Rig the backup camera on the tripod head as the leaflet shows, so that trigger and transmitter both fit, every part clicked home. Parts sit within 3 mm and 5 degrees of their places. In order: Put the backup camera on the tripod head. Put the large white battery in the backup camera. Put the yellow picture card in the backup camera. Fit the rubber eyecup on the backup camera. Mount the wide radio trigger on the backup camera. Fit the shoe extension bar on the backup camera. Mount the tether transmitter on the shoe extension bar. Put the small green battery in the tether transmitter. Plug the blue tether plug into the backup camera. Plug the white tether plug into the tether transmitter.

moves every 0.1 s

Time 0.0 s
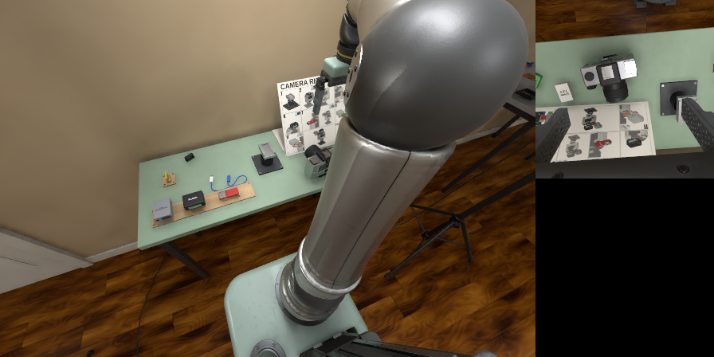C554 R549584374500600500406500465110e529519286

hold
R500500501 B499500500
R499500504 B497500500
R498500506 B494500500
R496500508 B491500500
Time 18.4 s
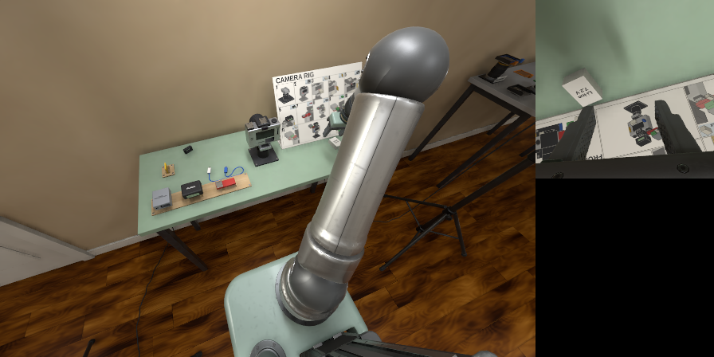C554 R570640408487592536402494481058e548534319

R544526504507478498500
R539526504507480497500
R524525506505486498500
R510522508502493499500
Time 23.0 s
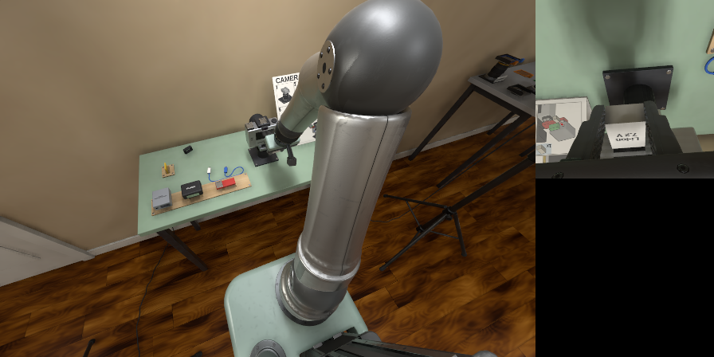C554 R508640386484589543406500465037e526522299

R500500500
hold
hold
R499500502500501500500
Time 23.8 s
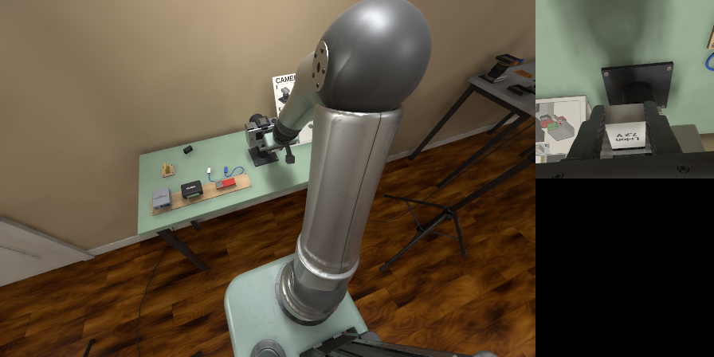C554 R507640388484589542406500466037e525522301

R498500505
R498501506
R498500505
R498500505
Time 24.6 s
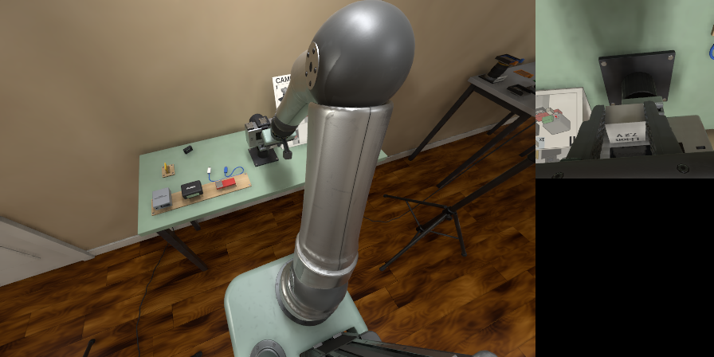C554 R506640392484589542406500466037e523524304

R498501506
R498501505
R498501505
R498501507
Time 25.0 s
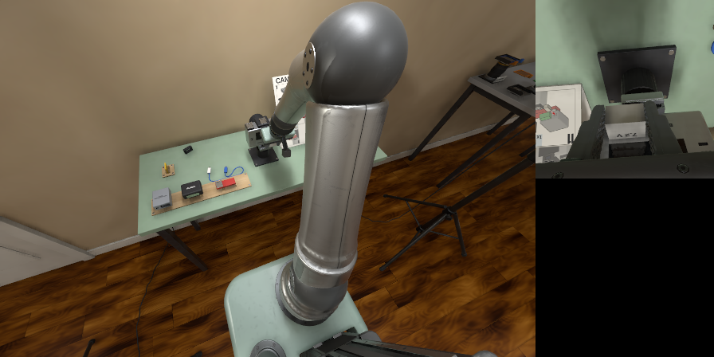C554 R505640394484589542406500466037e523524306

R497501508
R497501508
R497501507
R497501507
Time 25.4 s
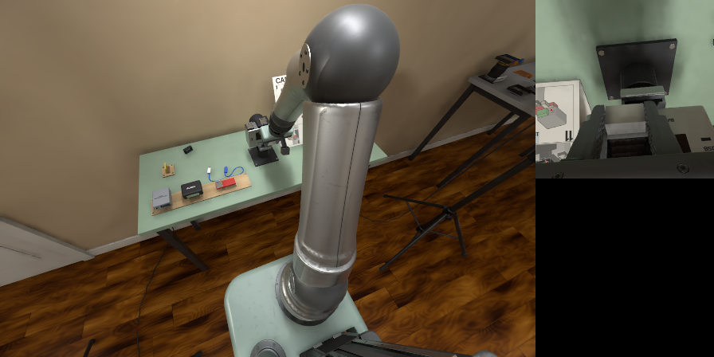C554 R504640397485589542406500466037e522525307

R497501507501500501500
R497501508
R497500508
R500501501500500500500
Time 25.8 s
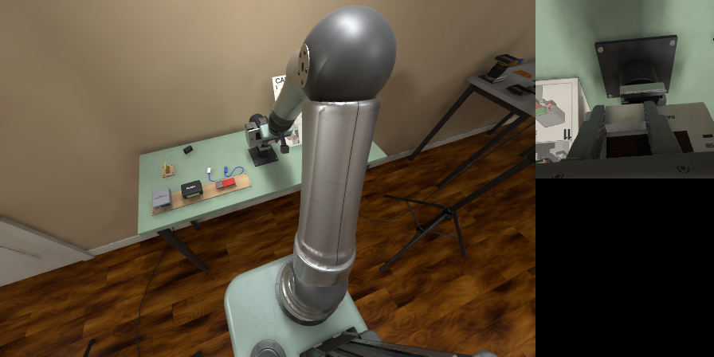C554 R504640398484590542406499466037e522526309

hold
hold
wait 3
R500500500
hold
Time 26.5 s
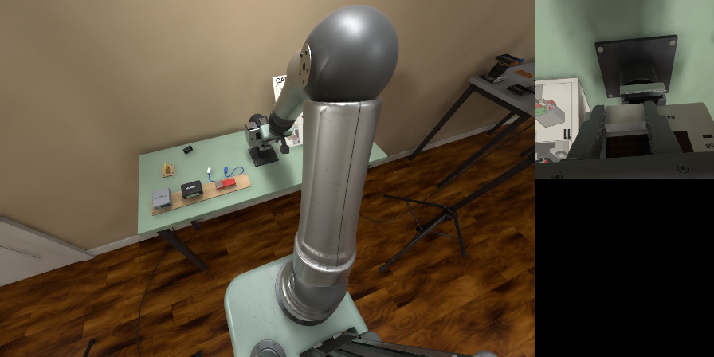C554 R504640398484589542406499465037e523525308

hold
hold
R500500500500500500511
hold
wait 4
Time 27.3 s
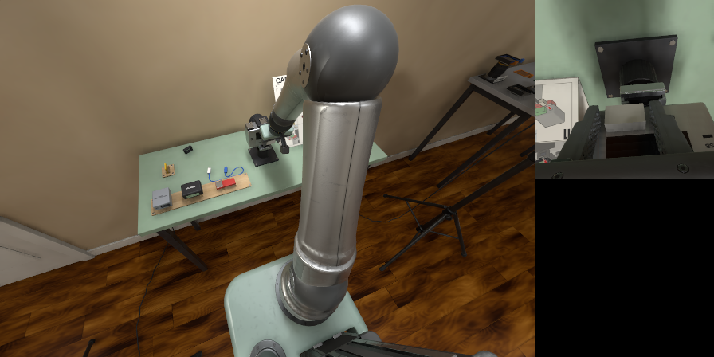C554 R504640398484589542406499465048e523525308

R502497487
R501494474
R483495472499500499500
R462500477497500498500
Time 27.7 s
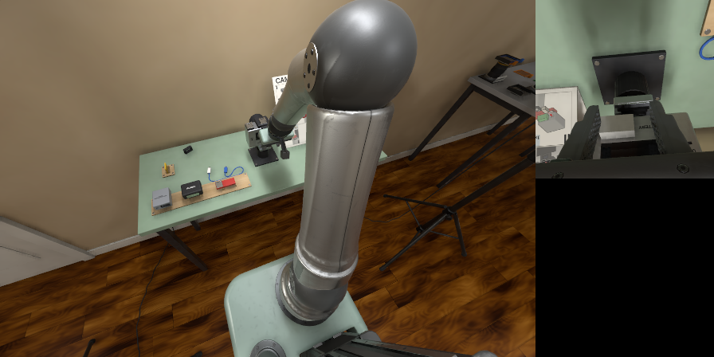C554 R501638389484590541406499465048e521523301

R451503481496500498500
R450504484496501499497
R448504486497500499500
R447503487497500499496
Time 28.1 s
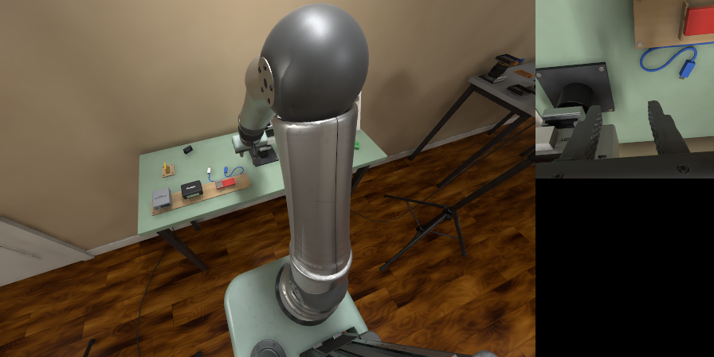C554 R480640382487592537406500466045e510523298

R448502488496500499500
R447503489496500499494
R447503491497500499500
R447502492497500499495
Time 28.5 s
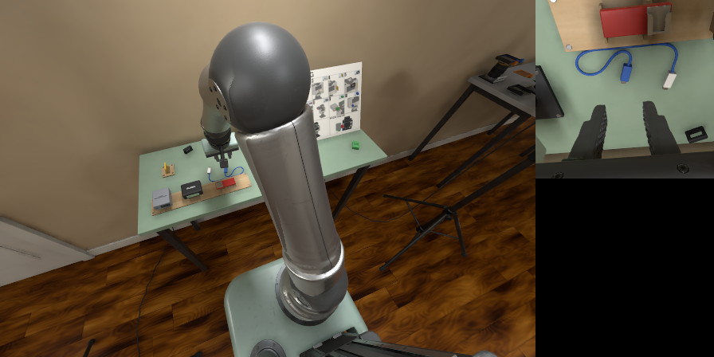C554 R456641377489594532406500466035e498527299

R447502493497500499500
R447503494497500499500
R447504495497500499500
R447504496496500499496
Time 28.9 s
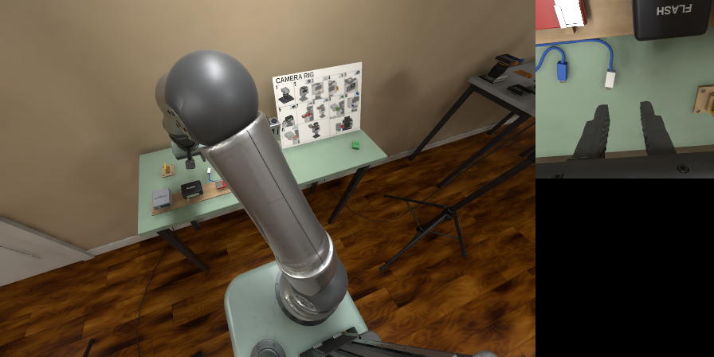C554 R433642374491596527406500466030e484533301

R447505496496500499500
R447507496497500499500
R448508497497499499500
R453509498497499499500
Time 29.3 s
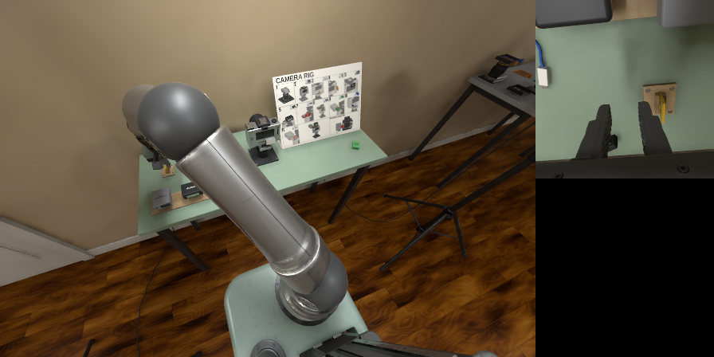C554 R410645373493597522406501466026e471544305

R467514501
R481518502
R493513502
hold
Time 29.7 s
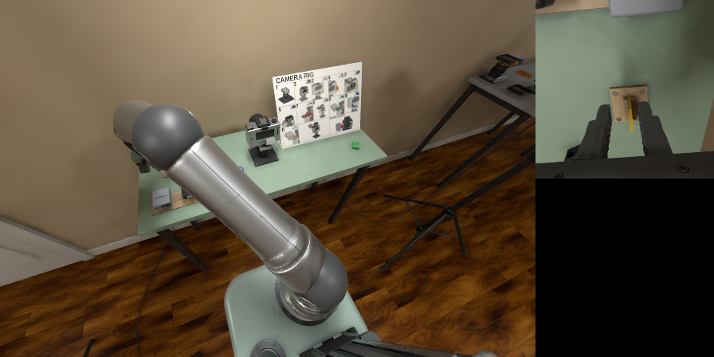C554 R400651373493598520406501466026e464552307

hold
hold
R496506506499501500500
R492513511
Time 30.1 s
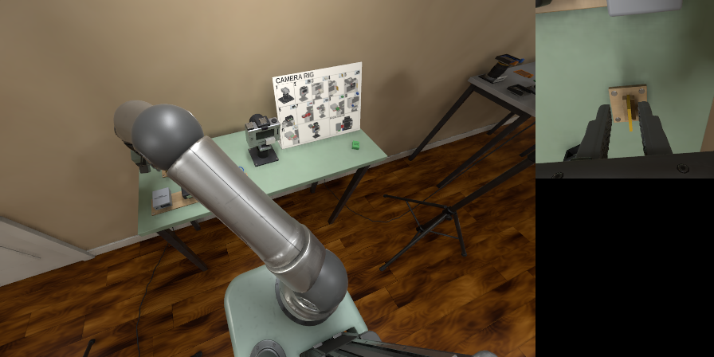C554 R399652374493598520406500466026e463553308

R494518510499500500500
R497518506
R498515504
R499512502
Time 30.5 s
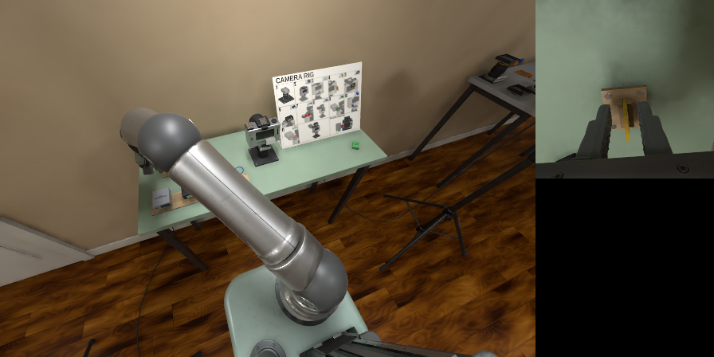C554 R397659377493598519406500466026e460559312

R500507501
R500505501
R500503501
hold
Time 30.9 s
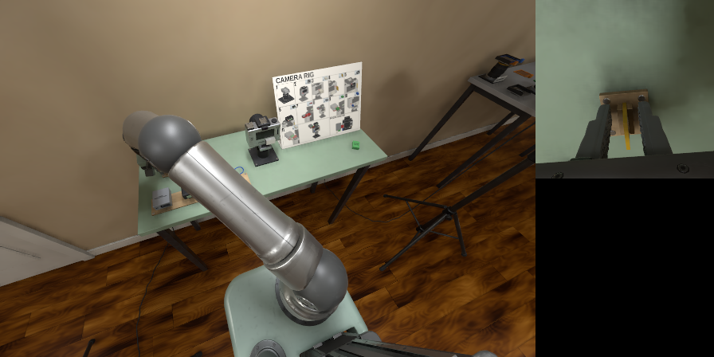C554 R397662378493598519406500466026e459561313

R500500500500500500474
hold
hold
hold
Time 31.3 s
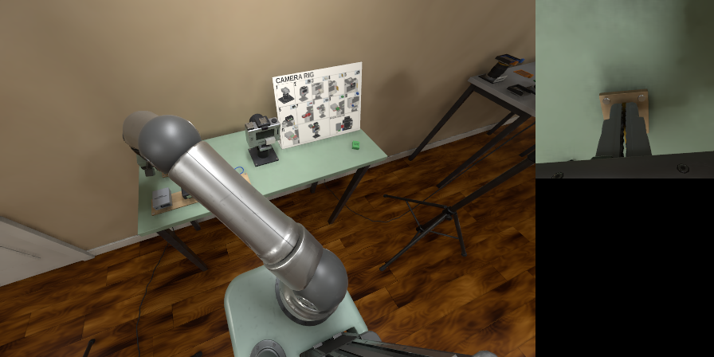C554 R397662378493598519406500466003e459561313

hold
hold
R500491500
R503481500
R517479499
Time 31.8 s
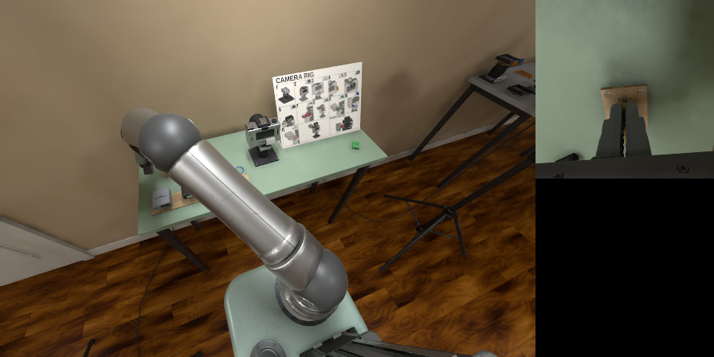C554 R397658377493598519406500466003e461559312

R533482499
R544486499
R550490498
R552492499
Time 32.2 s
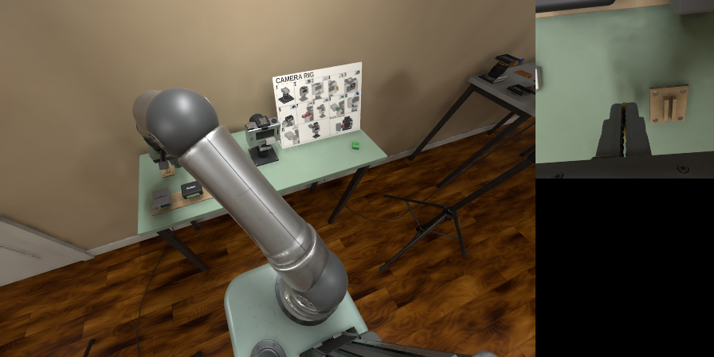C554 R415651377493598519406500466003e472546310

R552491499
R552491498
R551491498
R551491499
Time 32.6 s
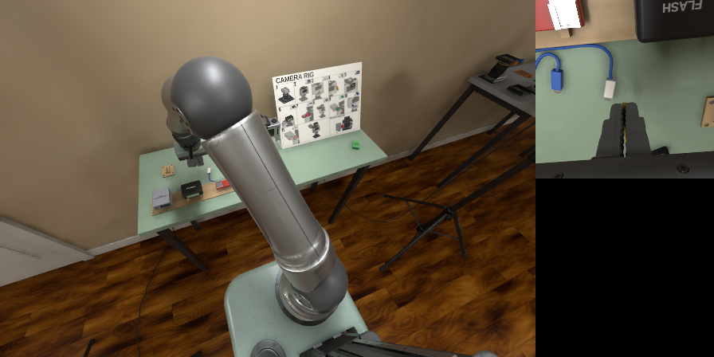C554 R438647376493598519406500466003e485535307

R552490500
R551489500
R551489500
R551489502
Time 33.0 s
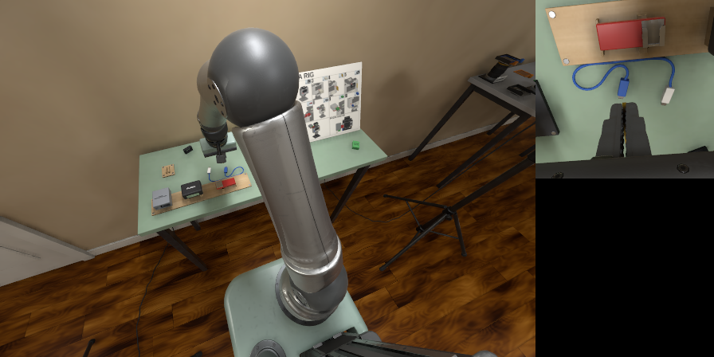C554 R461643376493598519406500466003e499528304

R551489504
R551489506
R550489508
R550490509500499500500
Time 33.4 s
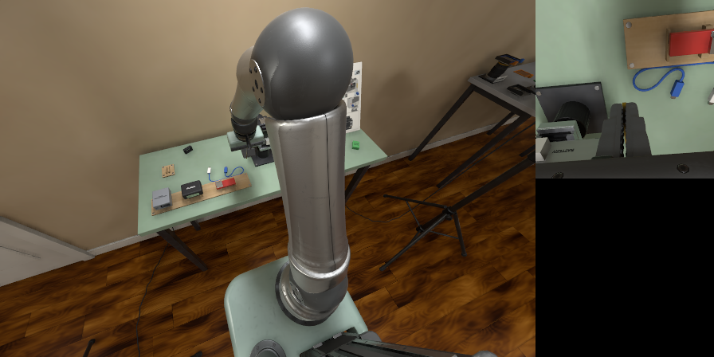C554 R483638379493598519406500466003e510524301

R550490510
R551490511
R549490512
R546491515
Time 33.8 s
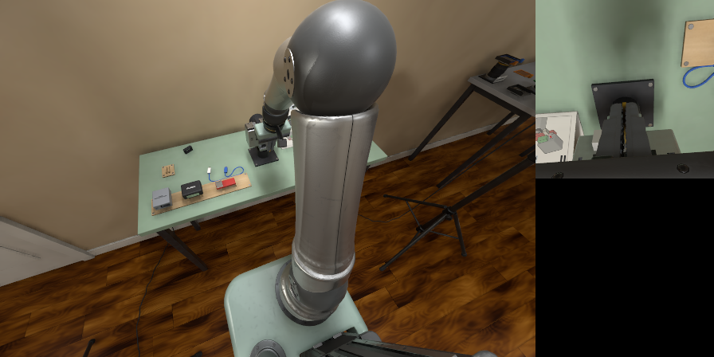C554 R506633383492598519406499465003e518523300

R538492517
R521495518
R504498516e495505511
R497501512
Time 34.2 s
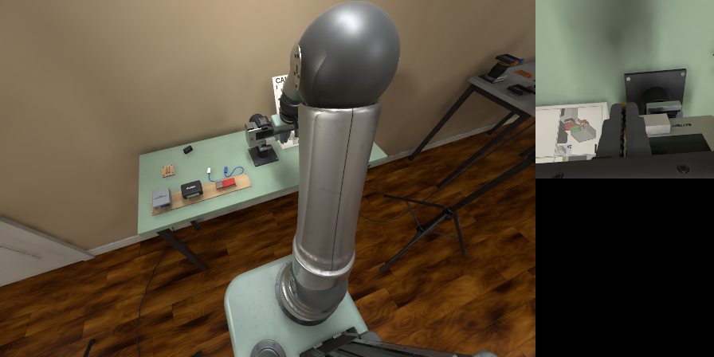C554 R516631391492598519406499465003e520524304

R497500508
hold
R499500501
hold
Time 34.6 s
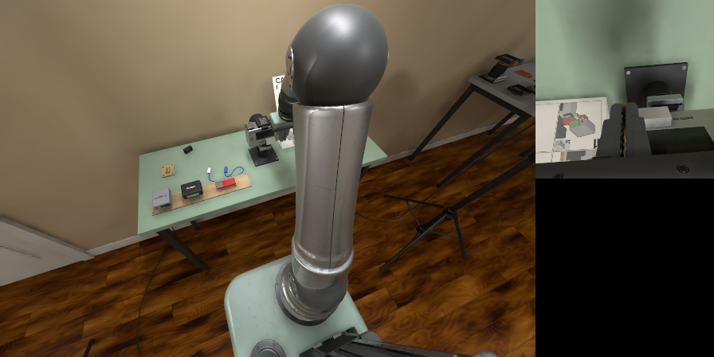C554 R515631393493598519406500465003e519525306

hold
hold
R499500502
R498500504
R497500505
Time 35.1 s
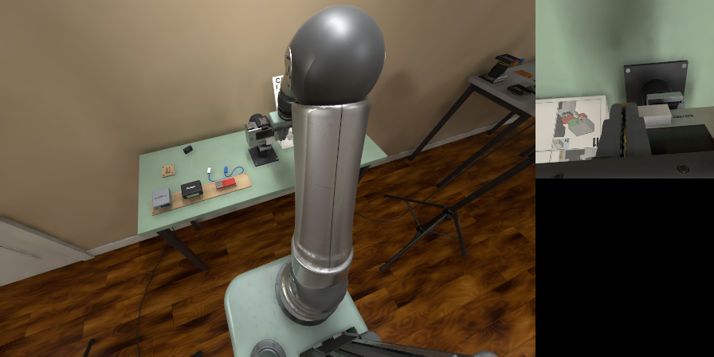C554 R514631394493598519406500465003e519525306

R498500506
R498500506
R498500505
R498500505
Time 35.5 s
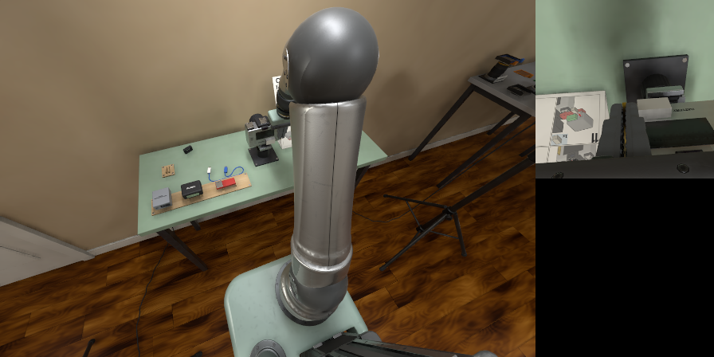C554 R513631396493598519406500465003e518526308

R498500505
R498501506
R497501506
R498501506
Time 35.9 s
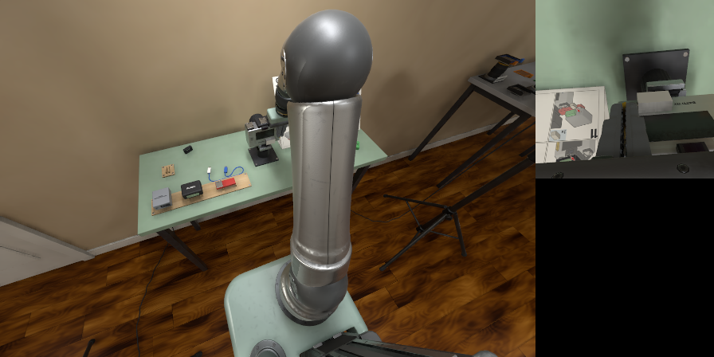C554 R513631399493598519406500465003e517527310

R498501506
R497501506
R497501506
R497501507501500500500
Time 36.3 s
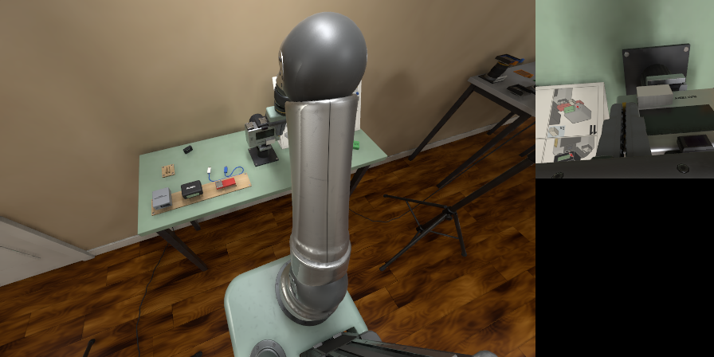C554 R512631401493598519406500465003e517528312

R497500507502500500500
hold
R500501501500500500500
hold
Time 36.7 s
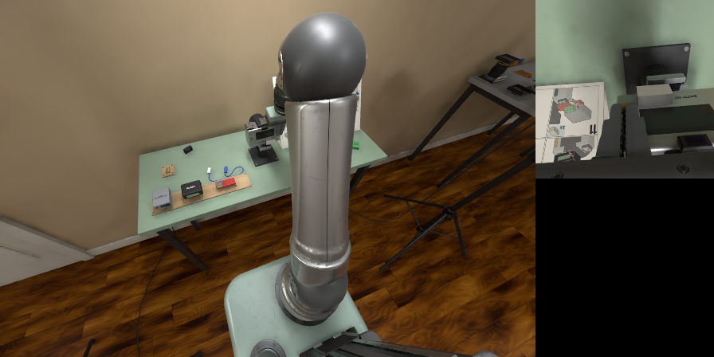C554 R512631401493598519406500466003e517528312

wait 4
R500500500
hold
hold
hold
R500500500500500500512
hold
hold
hold
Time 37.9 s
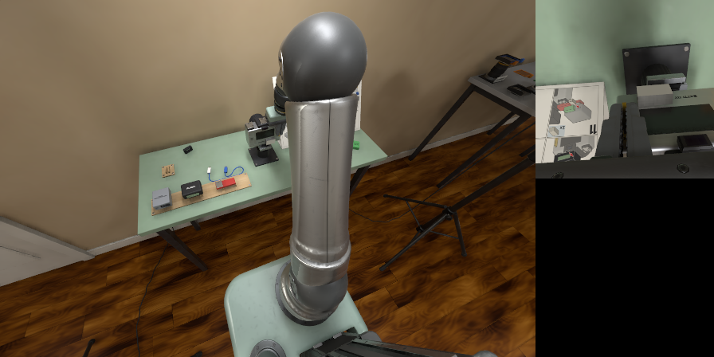C554 R512631401493598519406500466014e517528312

hold
hold
R503497487
R502494473500500500508
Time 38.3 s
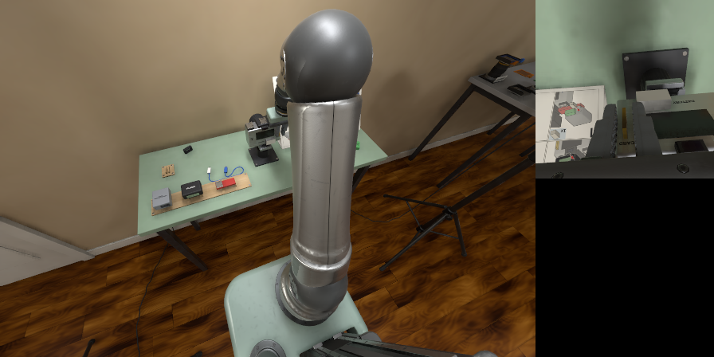C554 R513630397493598519406500466023e517527309

R485496468500499500500
R465503472499497499506
R453507476499496499500
R450507480499497500508
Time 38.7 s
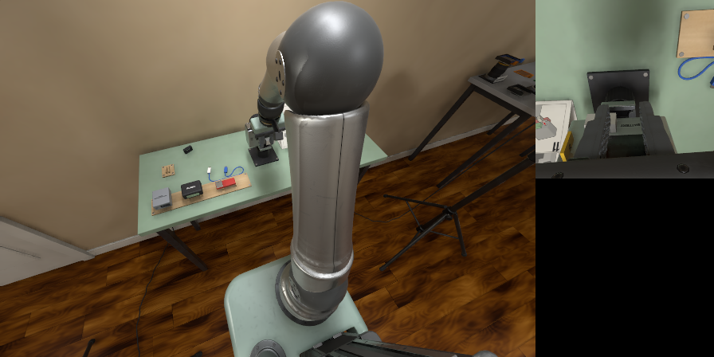C554 R497631385493598518408500462037e515523301

R448508486499497500500
R446509491499496499507
R446510499499496500500
R447509506499496500507
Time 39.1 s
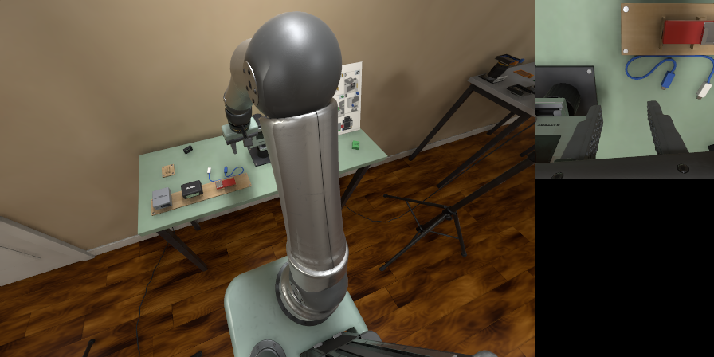C554 R474635383493598516410500457051e507525303

R449509514499496500500
R450509520499496500505
R452510525499497500500
R452510525500497500503
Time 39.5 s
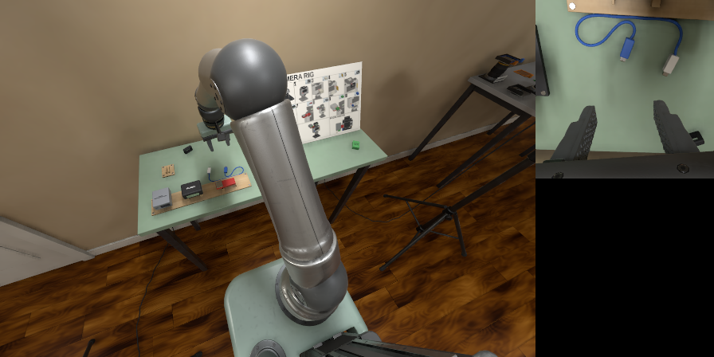C554 R451639392493599514412500452059e495534313

R452510523500496500500
R452510522500496500500
R451511521500497500500
R451512519499497500500
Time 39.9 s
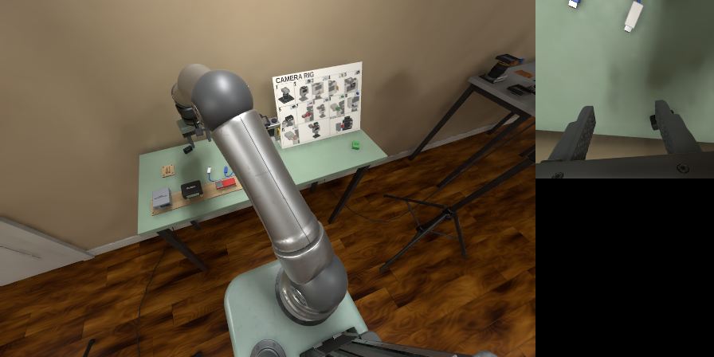C554 R430644401493599513415500447059e482548324

R451513517499497500500
R455514515500497500500
R469518510
R484521507
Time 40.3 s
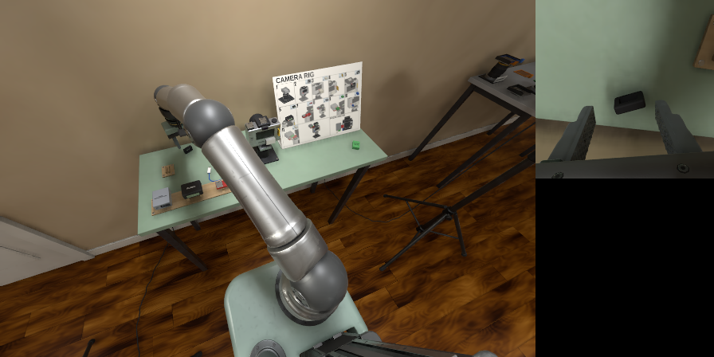C554 R414651406493599512417500445059e472565331

R494514504
hold
hold
R501500500500499500500
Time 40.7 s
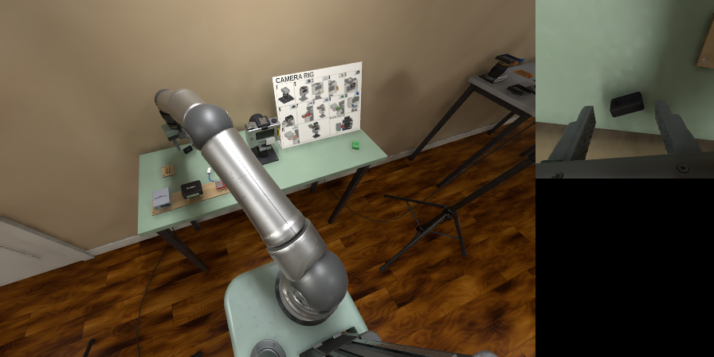C554 R413654407492599512417500444059e470568332

hold
R500500500
R499500500500499500500
R499502501500494500500
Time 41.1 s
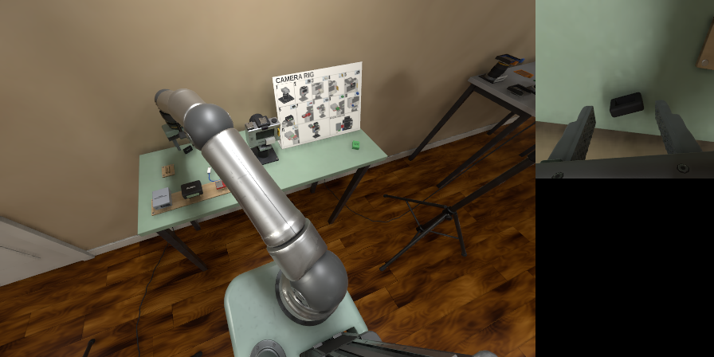C554 R413654407492599512418500442059e471568332

R499505503500488500500
R498512503500486501500
R497518503500488501500
R498519503500493500500
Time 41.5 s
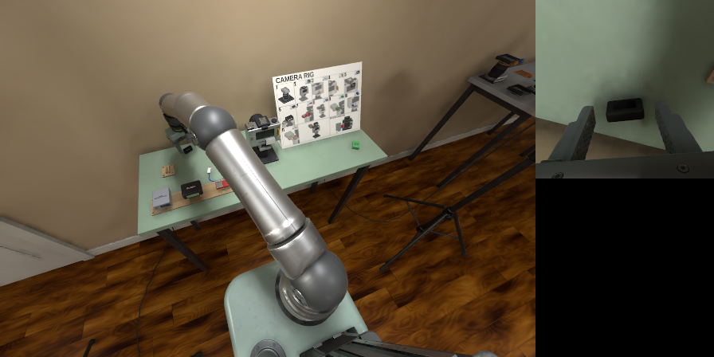C554 R412660408490599510430500428059e472572336

R498517502
R498512501500499500500
R499508501
hold
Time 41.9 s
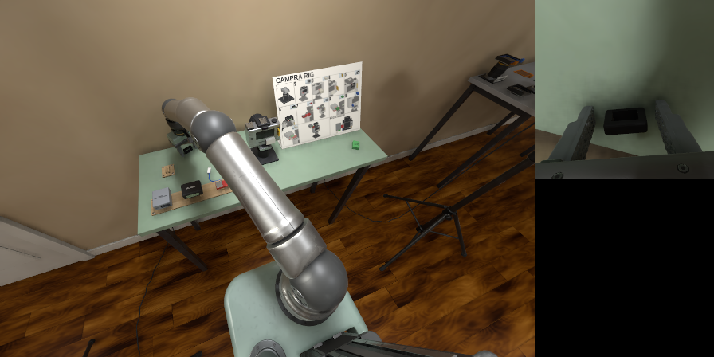C554 R411665409490599510431500427059e471576337

R500501500
R500500499500500500460
R500500499500500500460
R500500500500500500460
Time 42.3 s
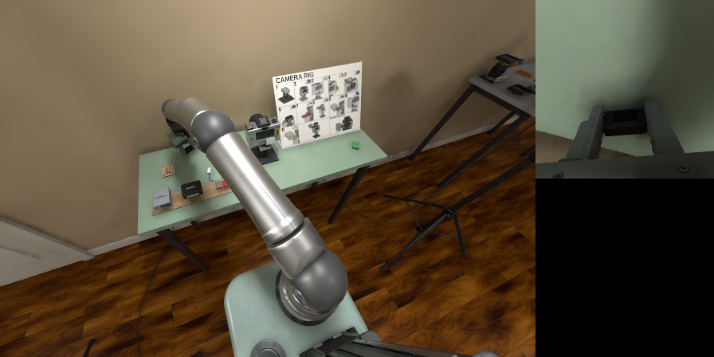C554 R411665409490599510431500427039e471575337

R500500500500500500490
R500500500500500500490
R500500500500500500490
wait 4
R503490497500501500500
R509480493500502500500
R521477483500504500500
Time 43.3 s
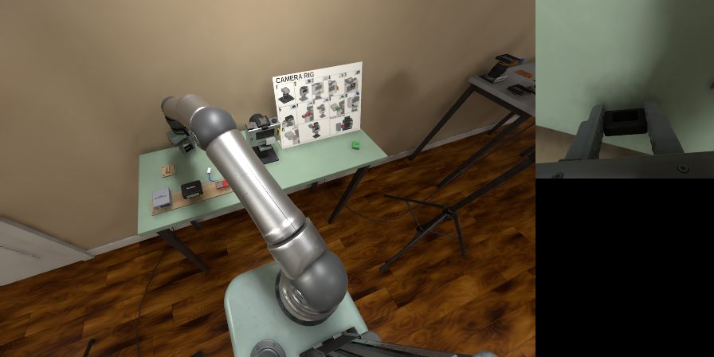C554 R413660407490599510430500428039e472571335

R533481474500505500500
R539481470500506500500
R541482470499507499500
R542484471499507499500e520462473
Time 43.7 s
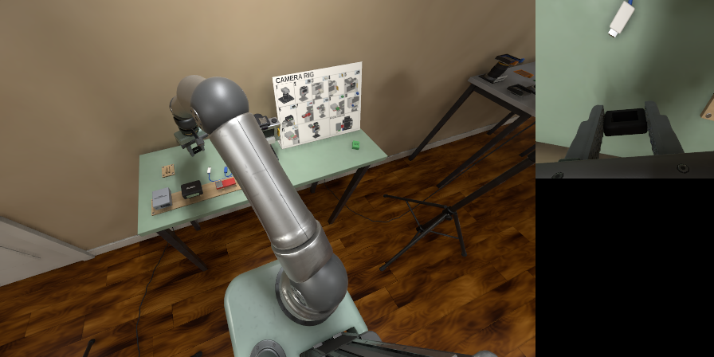C554 R429652395490599511424500435039e481550325

R542483474499507500500
R543482477500507500500
R546481480500506499500
R547481485499506499500
